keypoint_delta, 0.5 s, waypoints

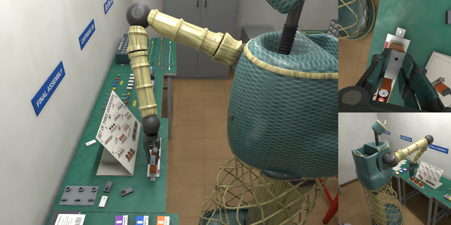R -81 1006 948, 0 100 0, -100 0 1, 25. Base. Camera 1104, 0 60 80, 100 0 0

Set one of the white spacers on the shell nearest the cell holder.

R500508500493500501508500501 B500500500
